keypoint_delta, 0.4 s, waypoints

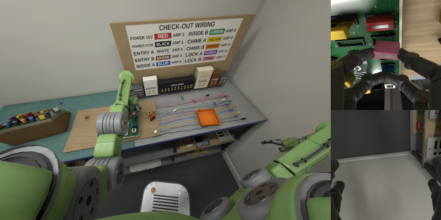R 565 585 161, 0 100 0, -12 0 99, 126, tips 18 -74 147, 18 74 147, -18 74 147, -18 -74 147. L -222 625 449, 1 94 -33, 100 -1 2, 26, tips 19 20 146, 18 -22 146, -18 -6 141, -18 4 141. Base. Camera 712, 0 79 62, 100 0 0

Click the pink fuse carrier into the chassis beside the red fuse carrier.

R500500500m500500500 L492512496494499502525498495t500478491i499532486m500514493r500487493 B500500500
